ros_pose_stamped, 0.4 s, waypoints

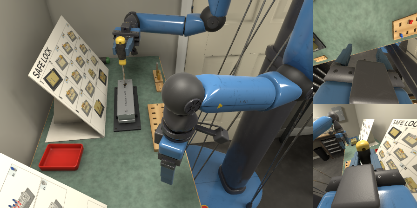R 442 -107 222, 23 97 -5, 97 -23 0, 33. L 330 286 114, 0 0 -100, -49 -87 0, 75. Base. Camera 419 570 575, -11 -74 -67, -99 13 2
right_pose: {position: {x: 0.4424, y: -0.1067, z: 0.2221}, orientation: {x: -0.571, y: -0.449, z: -0.540, w: 0.426}}
right_gripper: {position: 0.0327}
left_pose: {position: {x: 0.3300, y: 0.2856, z: 0.1139}, orientation: {x: 0.967, y: -0.255, z: 0.002, w: 0.001}}
left_gripper: {position: 0.0753}
base: {forward: 0.0000, left: 0.0000, turn_left: 0.000}

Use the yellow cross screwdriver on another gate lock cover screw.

right_pose: {position: {x: 0.4425, y: -0.1060, z: 0.2207}, orientation: {x: -0.615, y: -0.388, z: -0.580, w: 0.367}}
right_gripper: {position: 0.0002}
left_pose: {position: {x: 0.3304, y: 0.2856, z: 0.1139}, orientation: {x: 0.967, y: -0.255, z: 0.002, w: 0.001}}
base: {forward: -0.0001, left: -0.0001, turn_left: 0.001}
